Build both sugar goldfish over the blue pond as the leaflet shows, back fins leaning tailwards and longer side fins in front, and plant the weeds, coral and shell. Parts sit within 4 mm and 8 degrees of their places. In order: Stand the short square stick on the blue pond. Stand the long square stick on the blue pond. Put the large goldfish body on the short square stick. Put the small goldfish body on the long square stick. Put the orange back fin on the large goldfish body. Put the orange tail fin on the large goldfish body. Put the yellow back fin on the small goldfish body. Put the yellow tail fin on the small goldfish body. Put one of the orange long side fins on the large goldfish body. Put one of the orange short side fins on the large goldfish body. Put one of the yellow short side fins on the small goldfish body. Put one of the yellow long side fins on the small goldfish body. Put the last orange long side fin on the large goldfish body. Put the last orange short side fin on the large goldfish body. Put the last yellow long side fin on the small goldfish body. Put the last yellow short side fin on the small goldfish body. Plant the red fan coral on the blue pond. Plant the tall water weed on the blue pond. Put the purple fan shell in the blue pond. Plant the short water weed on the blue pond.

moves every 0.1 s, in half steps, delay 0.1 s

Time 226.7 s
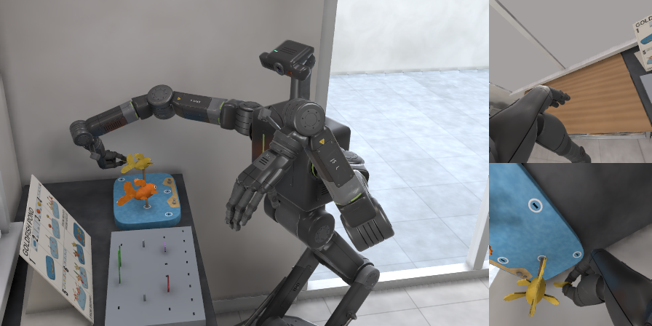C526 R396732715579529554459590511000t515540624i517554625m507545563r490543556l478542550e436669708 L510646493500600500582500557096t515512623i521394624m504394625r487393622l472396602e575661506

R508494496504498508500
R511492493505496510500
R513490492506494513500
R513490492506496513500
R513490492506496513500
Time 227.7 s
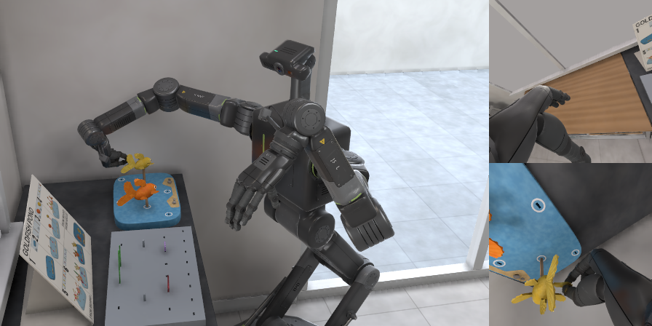C526 R399731713572535560447584514000t515540624i517554625m507545563r490543556l478542550e440666716 L510646493500600500582500557096t515512623i521394624m504394625r487393622l472396602e575661506

R511502500
R513502500
R513502500
R513504500
R502498501
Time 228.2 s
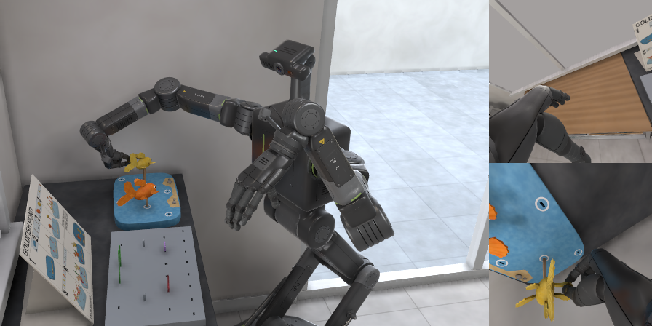C526 R401732713572535560447584514000t514541624i516554625m507545563r490543556l478542550e441666718 L510646493500600500582500557096t515512623i521394624m504394625r487393622l472396602e575661506

R500496500
hold
hold
hold
hold
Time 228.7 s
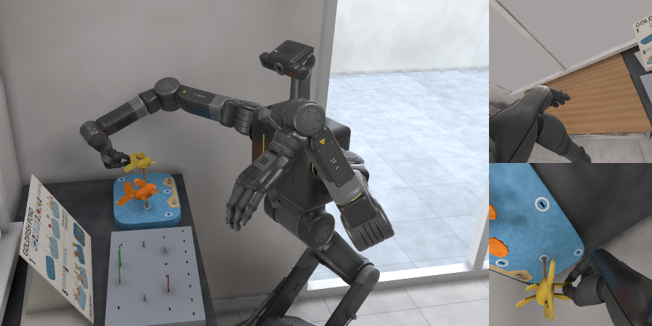C526 R401731713572535560447584514000t515541624i517554625m507545563r490543556l478542550e441666718 L510646493500600500582500557096t515512623i521394624m504394625r487393622l472396602e575661506

R497496501
R492492499
R488490498
R490492499
R494494500502500501500
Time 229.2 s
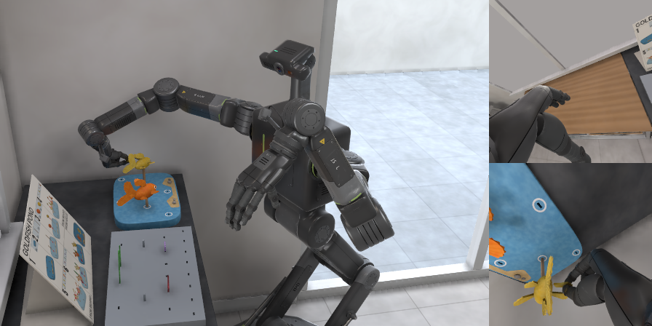C526 R399731713572535560447584514000t515540624i517554625m507545563r490543556l478542550e441666716 L510646493500600500582500557096t515512623i521394624m504394625r487393622l472396602e575661506

hold
hold
hold
R502498501500498500500
R504498495499490502500
R507498492498482506500
